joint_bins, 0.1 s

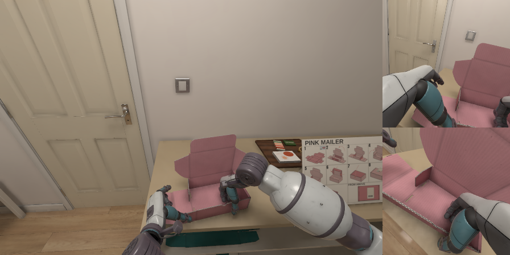R joints 49 49 -36 121 44 -90 41, 574 -227 834, -31 -2 -95, 94 11 -31, 56, tips 21 20 153, 30 97 155, 5 96 155. L joints 30 29 -43 135 -18 -69 98, 566 -6 904, 47 -58 -67, -86 -48 -18, 86, tips 21 14 152, 21 -130 153, 8 -54 93. Torso joints 472. Base. Camera 205 -12 1456, 85 -11 -52, -13 -99 0

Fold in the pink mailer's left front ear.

128 128 128 128 128 128 128 141 128 128 128 128 128 128 128 128 128 125 128 128 124 125 134 130 182 128 128 128 128 128 128 128 128 128 128 128 128 128
